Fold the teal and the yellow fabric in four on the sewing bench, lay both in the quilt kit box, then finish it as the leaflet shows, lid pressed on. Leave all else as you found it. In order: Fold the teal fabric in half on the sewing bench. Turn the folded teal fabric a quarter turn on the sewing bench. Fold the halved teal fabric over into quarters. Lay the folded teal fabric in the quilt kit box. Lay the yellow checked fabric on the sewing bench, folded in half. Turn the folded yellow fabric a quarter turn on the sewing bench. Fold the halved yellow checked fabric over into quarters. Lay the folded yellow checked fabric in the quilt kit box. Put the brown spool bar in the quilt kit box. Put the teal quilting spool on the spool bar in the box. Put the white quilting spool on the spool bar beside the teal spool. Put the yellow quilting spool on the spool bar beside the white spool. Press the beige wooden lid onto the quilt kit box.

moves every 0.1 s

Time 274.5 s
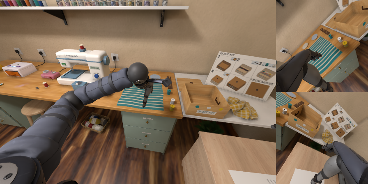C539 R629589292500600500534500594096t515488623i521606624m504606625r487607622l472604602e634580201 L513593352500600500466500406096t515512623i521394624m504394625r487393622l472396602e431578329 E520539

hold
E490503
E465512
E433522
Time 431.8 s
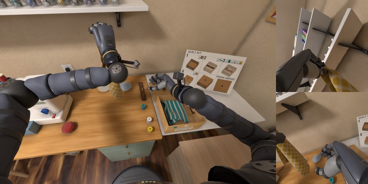C548 R517593346420552529529491595040t515519624i521574625m504574625r487575622l473576609e615601275 L460542371440514578486595472000t514460625i521449626m504449626r487453622l472451609e409562300 E492548

L506503504503498517500e501494501
L506503504503498518500e499494500
L504503504503498517500e499494500
L502501503502499510500
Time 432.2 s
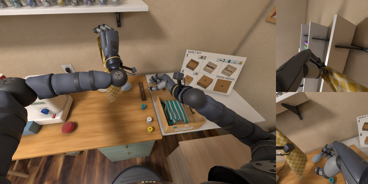C548 R517593346420552529529491595040t515519624i521574625m504574625r487575622l473576609e615601275 L462542373435492576461589476000t514460625i521449626m504449626r487453622l472451609e409559300 E492548

hold
hold
L500500499500500500500
hold
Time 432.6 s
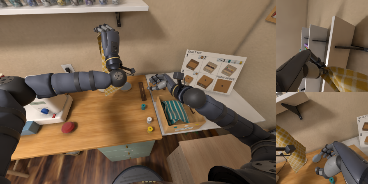C548 R517592346420552529529491595040t515519624i521574625m504574625r487575622l473576609e615601275 L462542373435490575458588476000t514460625i521449626m504449626r487453622l472451609e409559300 E492548

hold
hold
hold
hold
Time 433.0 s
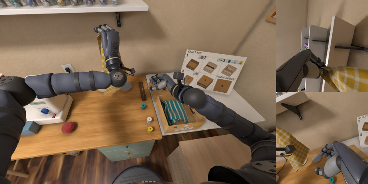C548 R517592346420552529529491595040t515519624i521574625m504574625r487575622l473576609e615601275 L462542373435490575458588476000t514460625i521449626m504449626r487453622l472451609e409559300 E492548

hold
hold
hold
hold
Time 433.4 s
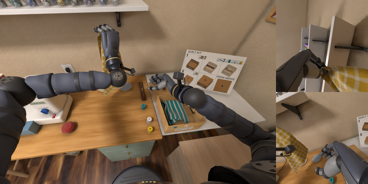C548 R517592346420552529529491595040t515519624i521574625m504574625r487575622l473576609e615601275 L462542373435490575458588476000t514460625i521449626m504449626r487453622l472451609e409559300 E492548

R496502505500497503500 L496499499500507500500
R491504509499494506500t500501500i500499500 L492499498500515500500
R488505511499493508500 L488499497500518500500
R488504511499492508500r500499500l500499500 L488500497500519500500
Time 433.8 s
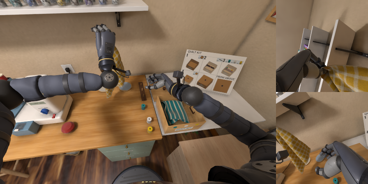C548 R514594348415547523523494597039t515520624i521574625m504574625r487575622l473576609e614602275 L460542373449490585455588483000t514460625i521449626m504449626r487453622l472451609e399558295 E492548

R489505511499492508500m500499500 L489500497500519500500e470493478
R490505511499493508500t500501500 L490499497500519500500
R489505511499493508500i500499500 L490499498500518500500
R488505511499492507500i500499500r500499500 L489500498500518500500
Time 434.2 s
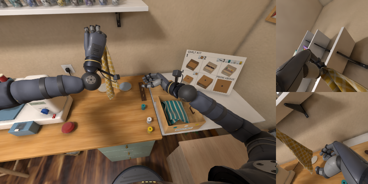C548 R509596352408538514514497599038t515521624i521573625m504573625r487574622l472576609e613602277 L457542372471490595452588494000t514460625i521449626m504449626r487453622l472451609e387556285 E492548

R488505512500492507500m500499500 L488500499500519500500
R489505512500493508500l500499500 L488499499500519500500e480494477
R489505511499493508500e499488516 L489499499500518500500
R489505511499493508500t500501500l500499500 L490499498500518500500
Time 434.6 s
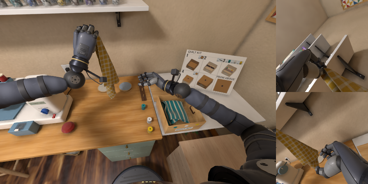C548 R503597357403526501501499600037t515521624i521573625m504572625r487573622l472575609e612599283 L453542372500490600453588509000t514460625i521449626m504449626r487453622l472451609e379554276 E492548

R489504511499493507500i500499500 L490499499500518500500
R488504509499492507500m500499500r500499500l500499500 L490500500500517500500
R489503508499494506500t500504500i500498500 L491500500500514499500
R494503508499497504500t500501500i500499500 L494500500500511499500
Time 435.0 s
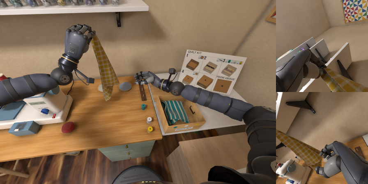C548 R498599361402516491491500600034t515522624i521571625m504572625r487572622l472574609e612584295 L450542371523490597456588520000t514460625i521449626m504449626r487453622l472451609e375554271 E492548

R498504506500498503500e495458524 L496499499500509500500
R500503506500498503500e494468518 L496499499500508500500
R498503504499497503500e493483512 L496499499500507500500
R496502501
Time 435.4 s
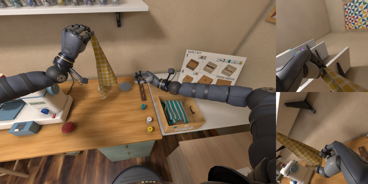C548 R497599363401511488488500599033t515523624i521571625m504571625r487572622l472574609e609571303 L449542371534490594458588524000t514460625i521449626m504449626r487453622l472451609e375553270 E492548

L499500500500502500500
hold
hold
hold
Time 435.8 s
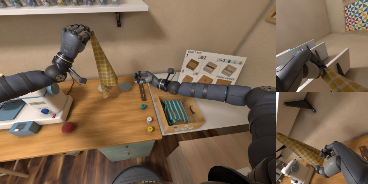C548 R497600363401510486486500599033t515523624i521571625m504571625r487572622l472574609e609571303 L448542371537490593459588525000t514460625i521449626m504449626r487453622l472451609e375552270 E492548

hold
hold
L500500500
hold
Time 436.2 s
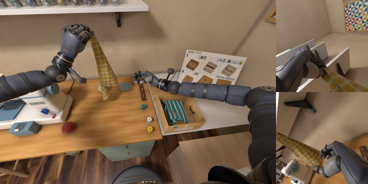C548 R497600363401510486486500599033t515523624i521571625m504571625r487572622l472574609e609571303 L448542371536490593459588525000t514460625i521449626m504449626r487453622l472451609e375553270 E492548

hold
hold
hold
hold
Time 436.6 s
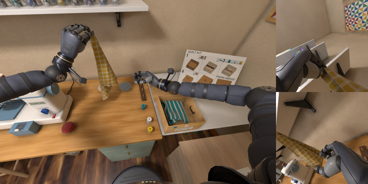C548 R497600363401510486486500599033t515523624i521571625m504571625r487572622l472574609e609571303 L448542371536490593459588525000t514460625i521449626m504449626r487453622l472451609e375553270 E492548

hold
hold
hold
hold
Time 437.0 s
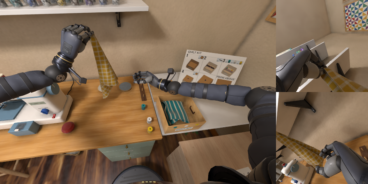C548 R497600363401510486486500599033t515523624i521571625m504571625r487572622l472574609e609571303 L448542371536490593459588525000t514460625i521449626m504449626r487453622l472451609e375553270 E492548

hold
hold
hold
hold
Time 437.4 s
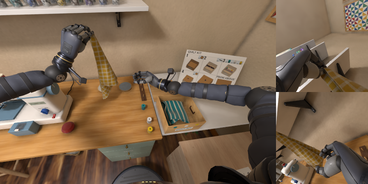C548 R497600363401510486486500599033t515523624i521571625m504571625r487572622l472574609e609571303 L448542371536490593459588525000t514460625i521449626m504449626r487453622l472451609e375553270 E492548

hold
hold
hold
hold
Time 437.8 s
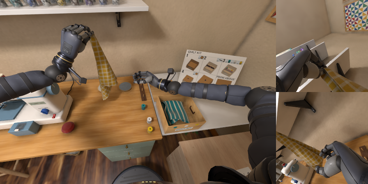C548 R497600363401510486486500599033t515523624i521571625m504571625r487572622l472574609e609571303 L448542371536490593459588525000t514460625i521449626m504449626r487453622l472451609e375553270 E492548

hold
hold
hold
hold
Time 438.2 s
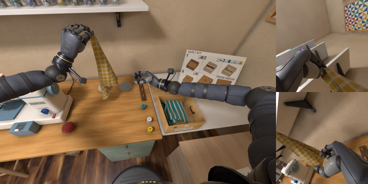C548 R497600363401510486486500599033t515523624i521571625m504571625r487572622l472574609e609571303 L448542371536490593459588525000t514460625i521449626m504449626r487453622l472451609e375553270 E492548

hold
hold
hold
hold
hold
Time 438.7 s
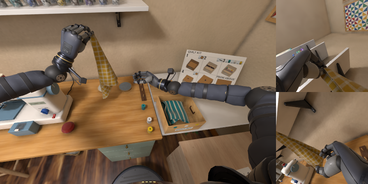C548 R497600363401510486486500599033t515523624i521571625m504571625r487572622l472574609e609571303 L448542371536490593459588525000t514460625i521449626m504449626r487453622l472451609e375553270 E492548

L501500500500498500500
L502499500500496500500
L503499501500494500500
L504498501500493500500
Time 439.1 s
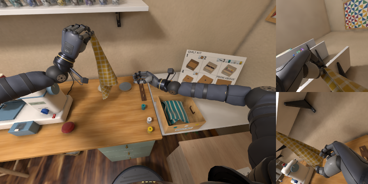C548 R497600363401510486486500599033t515523624i521571625m504571625r487572622l472574609e609571303 L449542371532490594458588523000t514460625i521449626m504449626r487453622l472451609e375553270 E492548

L505498501500492500500
L506498501500492500500
L506498501500490500500
L507498501501489500500
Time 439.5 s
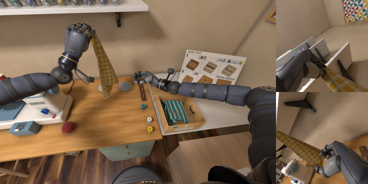C548 R497600363401510486486500599033t515523624i521571625m504571625r487572622l472574609e609571303 L450541372521490597456588518000t514460625i521449626m504449626r487453622l472451609e376555272 E492548

L508498502501488500500
L508497502500488500500e508499511
R500500498500503501500 L507498502500489500500e508498511
R501501495501506502500 L505499501500491500500
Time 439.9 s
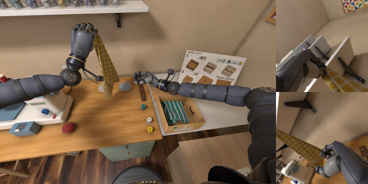C548 R496600363401510488488500599033t515523624i521571625m504571625r487572622l472574609e609573302 L453541373503490599453588510000t514460625i521449626m504449626r487453622l472451609e379556276 E492548

R502501493501508503500 L505499501500493500500
R502499493500508503500 L504497501500493500500
R500500491500510503500e503507494 L506498502500490500500
R500500490501514504500m500499500r500499500l500499500 L508498503500487500500
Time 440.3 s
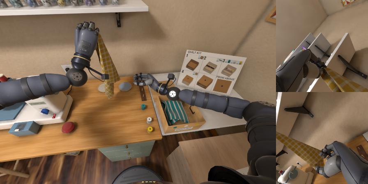C548 R497600361400506498498499600033t515523624i521571625m504571625r487572622l472574609e611583296 L454540374493490599452588505000t514460625i521448626m504449626r487453622l472451609e382556280 E492548

R499502490501517504500 L510497504500484500500
R499502491500518504500t500501500i500499500 L510497504500483500500e522500522
R497502491500517505500 L511497504500482501500e525499523
R496501491501517505500 L511497504500482501500e527498523
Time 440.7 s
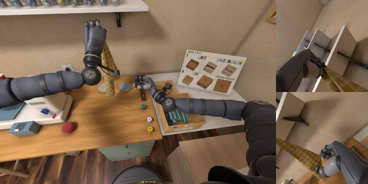C548 R497600357403499525525500597032t515523624i521570625m504570625r487571621l472573609e609585298 L458538375467490594452588493000t514459625i522448626m504449626r487453622l472451609e391556289 E492548

R494500492501517504500 L511497504500482500500
R493500494501518503500 L510497505500483500500
R491499496502518502500e472520509 L510497505500483500500
R489500496502517502500e467521509 L510497505500483500500
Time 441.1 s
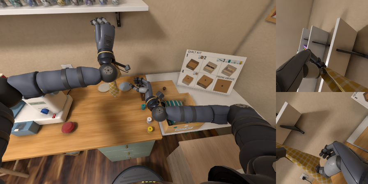C548 R495600356411495546546500589032t515524624i521570625m504570625r487571621l472573609e599593300 L461537377447490584455587482000t514459625i522448626m504449626r487453622l472451609e403556298 E492548

R487500498502517503500e463523508 L510496504500483500500
R487499500502518503500m500499500r500499500l500499500 L510497504500483500500
R486499501502518502500 L509497505500484500500t505464481
R485499501502518502500 L508497505500485500500
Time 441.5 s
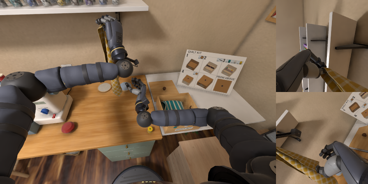C548 R490599356426490567567499574031t515524624i521570625m504570625r487570621l472573609e583603303 L464536378428490568461587471000t515459625i522448626m503449626r487453622l472451609e418557304 E492548

R485499501502518502500 L508497504500485500500
R485499500502517502500e454513501 L508497504500486500500i497523489
R489499500501512502500 L508497504500488500500
L507497504500489500500
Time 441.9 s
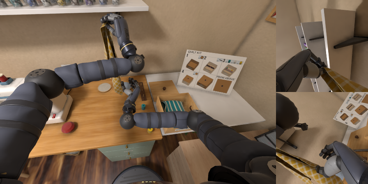C548 R484599357446486583584500554031t515524624i521570625m504569625r487570621l472572609e566608303 L467535380414490550469587463000t515458625i522447626m503449626r487453622l472451609e431557307 E492548

L506498503500489500500
R501500500500500500500 L506498503500490501500e522505502
L505498503500492500500e519505501
L503499503500493500500e518503501
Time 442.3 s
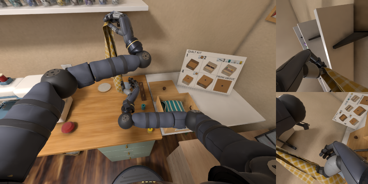C548 R484599357447486584585500553031t515524624i521570625m504569625r487570621l472572609e565609303 L469534381408490537474587459000t515458625i522447626m503449626r487453622l472451609e440558308 E492548

L502499502500494500500
L503499501500495500500
hold
hold
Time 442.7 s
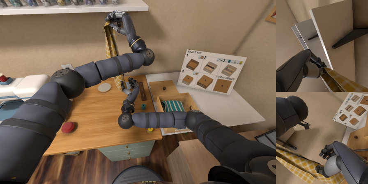C548 R484599357447486584585500553031t515524624i521570625m504569625r487570621l472572609e565609303 L470533381405490530477587457000t515458625i522447626m503449626r487453622l472451609e445558309 E492548

hold
hold
L500500500500499500500
hold
